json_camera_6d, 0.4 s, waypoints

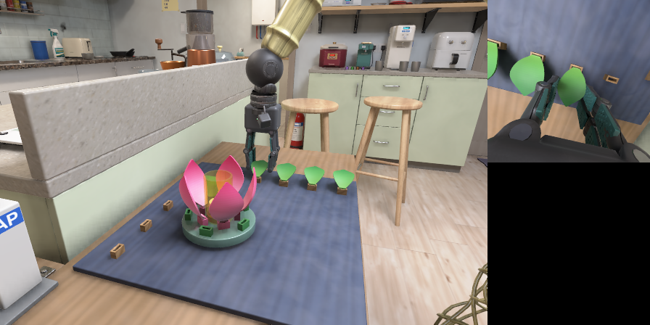R 46 -3 777, -1 93 37, -95 -12 28, 43. Base. Camera 331, 1 -93 -37
{"arm": {"position": [0.046, -0.003, 0.777], "rotation": [-0.303, 0.350, -0.887, -0.953, -0.118, 0.279], "gripper": 0.043}, "base": [0.000, 0.000, 0.000]}

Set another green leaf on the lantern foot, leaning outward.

{"arm": {"position": [0.045, -0.015, 0.773], "rotation": [-0.304, 0.349, -0.886, -0.953, -0.119, 0.280], "gripper": 0.041}, "base": [0.000, 0.000, 0.000]}
